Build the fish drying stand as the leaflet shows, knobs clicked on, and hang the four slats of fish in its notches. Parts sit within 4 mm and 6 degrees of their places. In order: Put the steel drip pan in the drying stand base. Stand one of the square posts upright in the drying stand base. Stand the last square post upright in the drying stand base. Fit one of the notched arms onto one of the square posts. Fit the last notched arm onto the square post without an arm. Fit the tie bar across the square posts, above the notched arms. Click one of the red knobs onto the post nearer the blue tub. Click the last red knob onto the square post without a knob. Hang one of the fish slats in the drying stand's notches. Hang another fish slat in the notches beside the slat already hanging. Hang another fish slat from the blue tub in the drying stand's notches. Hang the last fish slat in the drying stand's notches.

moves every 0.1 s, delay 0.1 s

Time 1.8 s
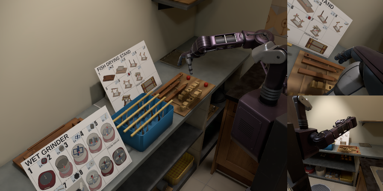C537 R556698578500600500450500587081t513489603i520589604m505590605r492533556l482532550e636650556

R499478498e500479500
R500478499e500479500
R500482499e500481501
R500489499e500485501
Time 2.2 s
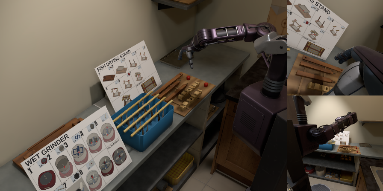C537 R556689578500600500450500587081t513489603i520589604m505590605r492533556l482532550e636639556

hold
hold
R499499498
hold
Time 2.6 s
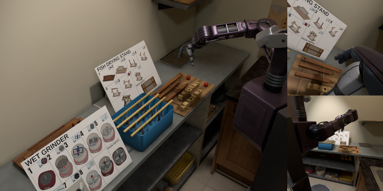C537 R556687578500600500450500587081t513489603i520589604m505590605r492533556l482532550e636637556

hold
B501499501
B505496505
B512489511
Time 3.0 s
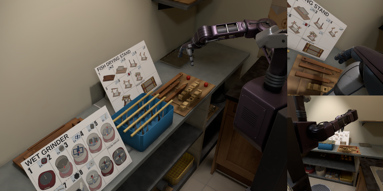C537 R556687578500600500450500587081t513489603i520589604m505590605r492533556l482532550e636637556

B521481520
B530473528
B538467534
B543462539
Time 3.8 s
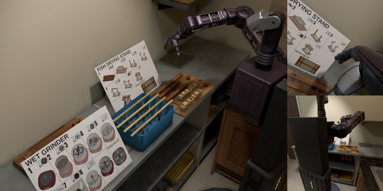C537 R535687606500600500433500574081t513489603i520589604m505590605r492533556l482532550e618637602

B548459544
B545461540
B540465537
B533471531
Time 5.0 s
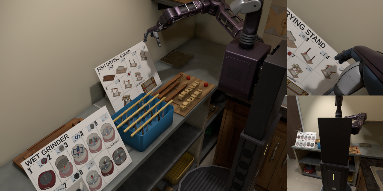C537 R514687624500600500421500561081t513489603i520589604m505590605r492533556l482532550e596637635

hold
hold
R501500499t500501500i500499500m500499500
R506505506500501500500t500505501i500492501m500495500
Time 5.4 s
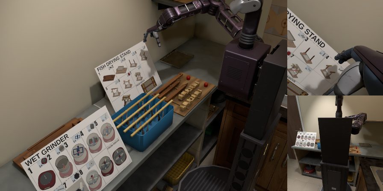C537 R514687625500600500421500561081t513490603i520588604m505589605r492533556l482532550e596637635

R513513516500503500500t500505501
R521520527500504500500t500508501i500493501m500495500
R526525533500505500500i500495500m500495500
R528528537500506500500t500505500i500496500m500495500
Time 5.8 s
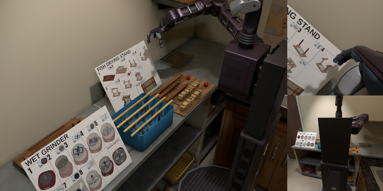C537 R520693633500600500424500564072t513497605i520580606m505584605r492533556l482532550e601640639

R528527536501506500500t500504500i500496500m500495500
R528528536501506500500t500504500i500496500m500495500
R528528537500505500500t500505500i500496500m500495500
R528528537500505499500t500505500i500496500m500495500
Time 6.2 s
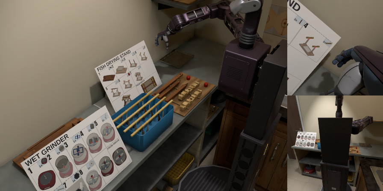C537 R531705649500600500429500571061t513502605i520574606m505577605r492533556l482532550e612647645

R528528537500506499500t500504500i500496500m500495500e524513507
R528528537501506500500t500504500i500496500m500495500
R528527537501506500500t500504500i500496500m500495500
R528527537501506500500t500504500i500495500m500495500
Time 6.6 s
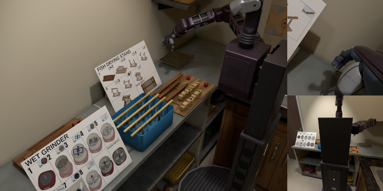C537 R544718666500600500436500577049t513508605i520569605m505570605r492533556l482532550e625655649

R529528537500506500500t500504500i500495500m500495500
R528528537500506500500t500504500i500495500m500495500
R528527538501506500500t500504500i500495500m500495500
R528527538501506500500t500504500i500494500m500495500
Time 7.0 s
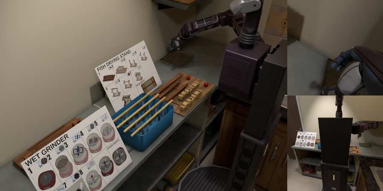C537 R555730682500600500442500582037t513513605i520562606m505564605r492533556l482532550e631662650

R528528537501505500500t500504500i500494500m500495500
R529528537500506500500t500504500i500494500m500495500
R529528537500506500500t500505500i500494500m500495500e499512500
R528527537501506500500t500505500i500494500m500495500
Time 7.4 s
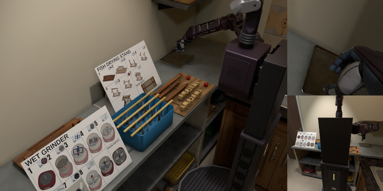C537 R566740696500600499448501586027t513517605i520556606m505558605r492533556l482532550e633666650

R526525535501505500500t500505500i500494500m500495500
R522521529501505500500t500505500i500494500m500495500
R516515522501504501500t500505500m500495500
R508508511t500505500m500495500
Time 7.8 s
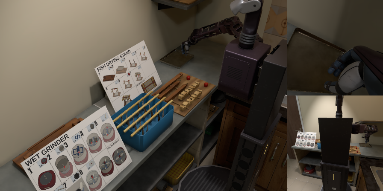C537 R576751711500600500455500589013t513524605i520548606m505551605r492533556l482532550e630674650

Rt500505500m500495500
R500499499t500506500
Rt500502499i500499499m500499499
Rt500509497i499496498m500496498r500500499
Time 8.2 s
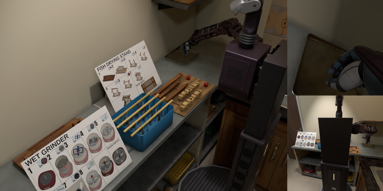C537 R577751712500600500455499589005t513529605i520547606m505547605r492533556l482532550e630675650

R501499499t499502500i501500500m501500500
R506504506500504499500i500501501m500501501
R514510514500509499500t500498501m500502501
R519516520500512500500
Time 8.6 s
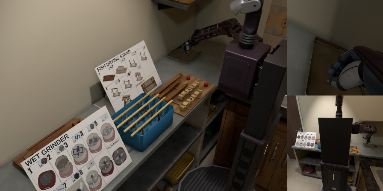C537 R579753715501600500460500592002t512532604i520546606m505546605r492533555l482532550e628677649

R520518523500513500500
R514518516500510500500
R507518506
R505514498
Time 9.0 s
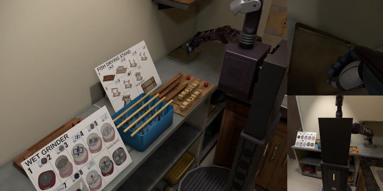C537 R585760722500600499473501596002t513532604i519546606m505547605r492533555l482532550e622685647

R507509493501499499500
R509504489501498500500
R511501486500498500500
R512499484500497500500
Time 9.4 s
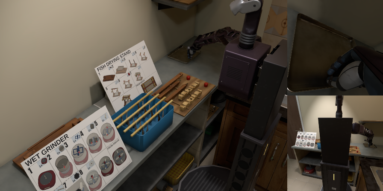C537 R588764719500600500471500596002t513532604i519546606m505547605r492533555l482532550e623687647

R512499482500497500500
R515499478500495500500
R519499472500494500500t499499501
R521499468500493500500t499498501
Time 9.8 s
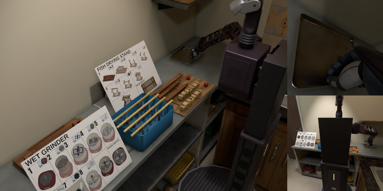C537 R593764712501600500466500594001t513533604i519546606m505547605r492533555l482532550e634680649

R521499467500492500500
R519499468500492500500
R520499468499492500500
R520500468499492500500
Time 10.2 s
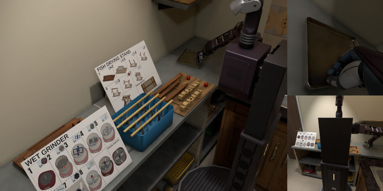C537 R601764700501600501456499590001t513533605i519546606m505547605r492533555l482532550e650676647

R521500468499492500500
R520500469500492500500
R520500469500492500500t499498500
R518500471500493500500
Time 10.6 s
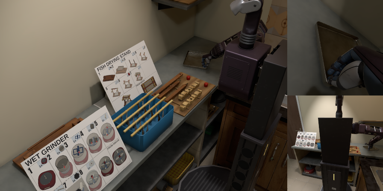C537 R610764687501600501446500584001t512533605i519546606m505547605r492533555l482532550e663674643

R516499474499494500500
R508494487499496500500
R499489500t500493501i500505500m500505500
R487482515501499501500t501491500i500507500m500507500
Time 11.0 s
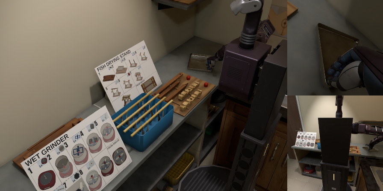C537 R615762680501600500440500580005t512530605i519547606m505548605r492533555l482532550e672672639

R479478526t501495500
R473481534502499502500
R469487539504498503500
R466491541505498503500
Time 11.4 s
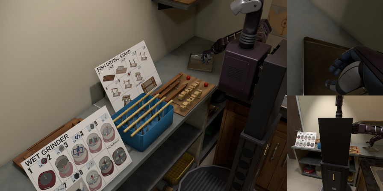C537 R607755691498600502439497580016t513525605i519553606m505554605r492533555l482532550e668672641

R467492540504498502500
R472492534504499502500
R479493526503499502500
R489496514
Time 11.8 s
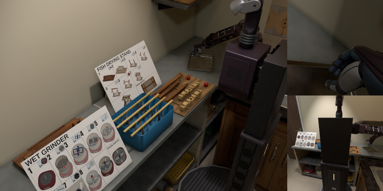C537 R594752706495600507438491578016t513525605i519553606m505554605r492533555l482532550e654673647

R496498505
hold
R500499498
hold
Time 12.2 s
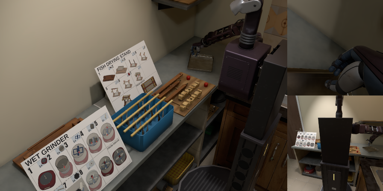C537 R592752709494600508437490577016t513525605i519553606m505554605r492533555l482532550e649674648

R504500500500502500500t500506500i500494500m500495500
R513502504500506500500
R524504508499511499500t500506500i500495500m500495500
R534505511498516499500t500505499i500496499m500497499e506500499
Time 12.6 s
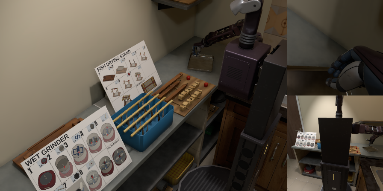C537 R596752711495600508442490581007t513530605i520548606m505549605r492533555l482532550e650674648

R540506514497519499500t501515495i499492497m500493497r500501498l500501499
R542506515497520499500t500501500i501500500m500499500r500500501l500501500
R542507515497520498500t500497501i501502501r500500501l500500501
R540506514497519498500
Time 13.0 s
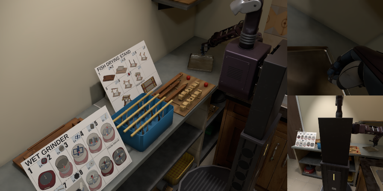C537 R614755718498600504468496595000t513535604i520546605m505546605r492534555l482533550e652675647

R533507512497516499500i500501500
R523509508498511499500
R513512504499507499500
R505514501
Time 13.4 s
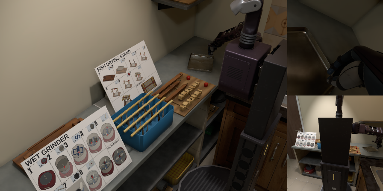C537 R624759722500600501485499599001t513533604i520547605m505547605r492534556l482533550e650678647

R504513498
R506509495501498500500
R511504492
R513501490500497500500
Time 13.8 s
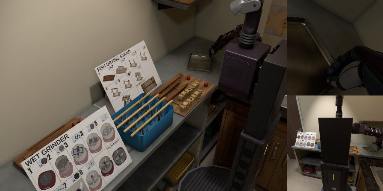C537 R627764721500600501484499599002t513533604i520547605m505547605r492534556l482533550e651680647

R515500488500496500500
R518499485500496500500t499499500
R519499482500495500500
R521499479500494500500
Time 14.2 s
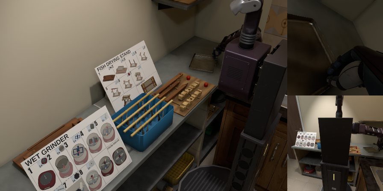C537 R634764716500600501478499598002t513533604i520547605m505547605r492534556l482533550e659677645

R521499476500494500500
R520499474500494500500t498498501
R518499473500493500500
R517500472500493500500
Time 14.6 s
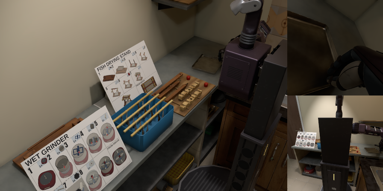C537 R642764708500600501471499596002t513532605i520547605m505547605r492534556l482533550e667675641

R516500471499493500500
R515500470499494500500
R513500471500494500500t500499500
R510500473500494500500
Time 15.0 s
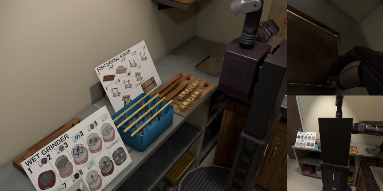C537 R648764697500600501462499593002t512532605i520547605m505547605r492534556l482533550e677671636

R507498480500495500500
R502494493
R494487506501499499500t500491500i500507500m500507500
R484480515501498499500
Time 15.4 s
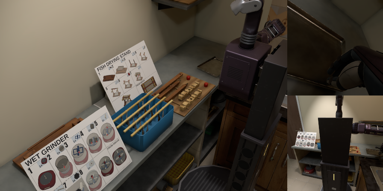C537 R650761692500600502457499590006t512530605i520548605m505549605r492534556l482533550e682667632

R473479518503497498500t501495500
R461484518505495498500
R453490517506494497500
R450492518507493496500
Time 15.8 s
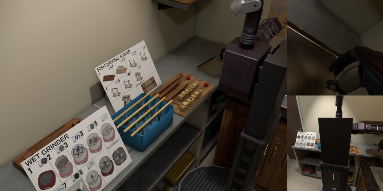C537 R637755700503600507452495587017t513524605i520554605m505554605r492534556l482533550e677668636

R450493518507494496500
R452493517507494497500
R457494515506494497500
R466495512505495498500
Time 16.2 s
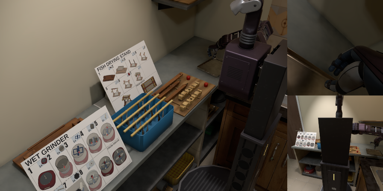C537 R618752707507598516444490582017t513525605i520554605m505554605r492534556l482533550e668675641

R478496508503497498500
R490497503502499499500
hold
hold
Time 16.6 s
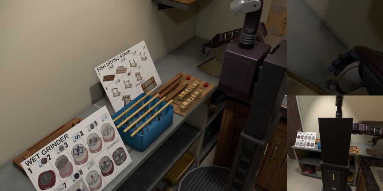C537 R612751710508598519441489580017t513525605i520554605m505554605r492534556l482533550e664677642

hold
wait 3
R499499498
hold
hold
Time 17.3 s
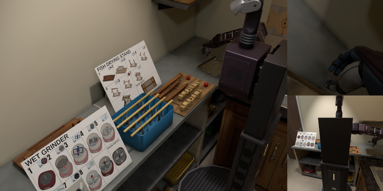C537 R612751709508598519441489580017t513525605i520554605m505554605r492534556l482533550e664677642

hold
R502506497500497500500
R504511496499494501500
R505515495499493501500
R505516496499493501500
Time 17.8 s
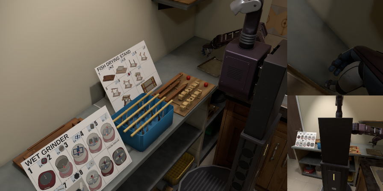C537 R613754709506598519437489577017t513525605i520554605m505554605r492534556l482533550e665678642

R503517496499494500500
R502516497500496500500
R501516498500498500500
R500514499
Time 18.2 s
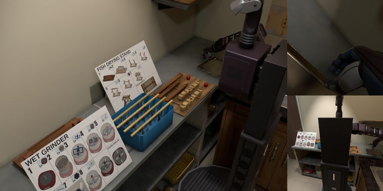C537 R614760708505598519432489573017t513525605i520554605m505554605r492534556l482533550e663680642

R499509499
hold
hold
Rt500506500i500495500m500495500
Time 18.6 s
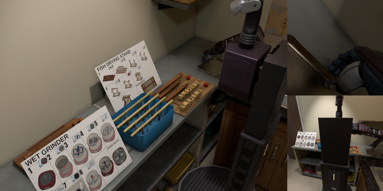C537 R614764708504598518432490572016t513525605i520554605m505554605r492534556l482533550e661682643

hold
Rt500506500i500495500m500495500
Rt500506500i500494500m500495500
Rt500506500i500495500m500495500
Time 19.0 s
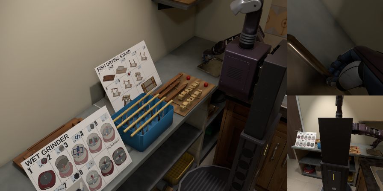C537 R614764708505598518432490572005t513531605i520548605m505548605r492534556l482533550e661682643

Rt500505500i499494500m500495500
Rt501509497i498495498m500496498l500500499
Rt503525487i497488494m499489493r500500498l500500498
Rt506538474i495481488m498482487l501500498
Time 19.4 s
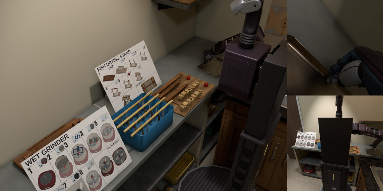C537 R614764708505598518432490572000t513534605i520545606m506545605r492534555l482533549e661682643

Rt507540471i494479487m498481487r500500497l501501498
R499497498t507540472i494478488m498480487l501501498
R499488498t507539472i494478488r500500498
R500478498r500500498l500500498
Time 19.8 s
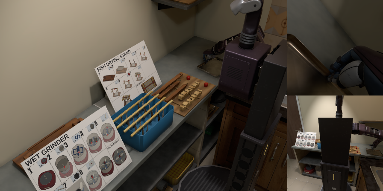C537 R614763708505598518432490572000t513536604i520545606m505545605r492534552l483534547e662681642

R501470498r500500498
R500466498
R499465498r500500498l500500498
R499464498
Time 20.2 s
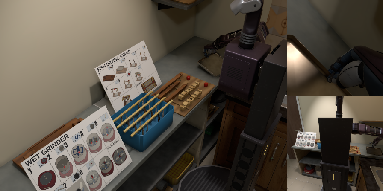C537 R614750708504598519432489572000t513535604i520544605m505544605r492534550l482534545e667674641

R499464498
R500465498t506541471m499482488r500501498l500501499
R500469498
R499474498
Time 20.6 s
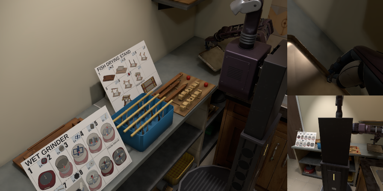C537 R614737707504598519432489572000t513535604i520544605m505544604r492534548l482534543e672670639

R499484499
R499493499
Rr500501500l500501499
R499499498
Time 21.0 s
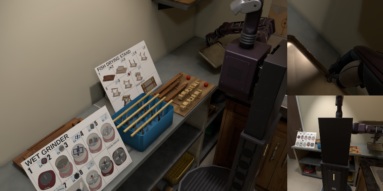C537 R614733708504598519432489572000t513535604i520544605m505544604r492535547l482535543e673669639

hold
Rm499482489r499501499
R503496498499502500500
R509489496499507500500
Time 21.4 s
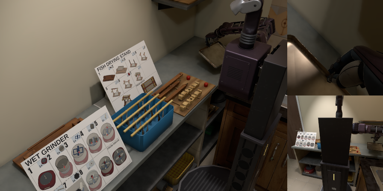C537 R614733707504598519432489572000t513535604i520544605m505544604r491536547l481536542e673669638

R516481493500512500500
R523474490500517500500
R527471489500519500500
R528470489499520500500
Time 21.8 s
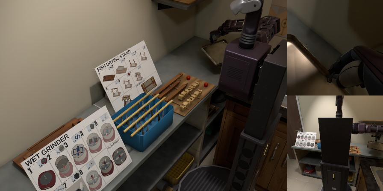C537 R622725705507598517446489584000t513535604i520544605m505544605r491536547l481536542e678666635

R528470489499521500500
R528470489499521500500
R528470489500521500500
R528470489499520500500t505540471
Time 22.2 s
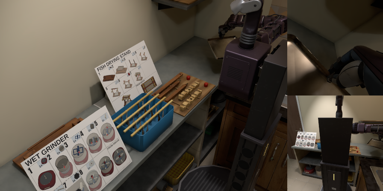C537 R635712700511598514477489597000t513535604i520544605m505544605r491536547l481536542e687660627

R527471490499520500500
R527470490499520500500
R527470490499520499500
R528470489499521499500e506488491
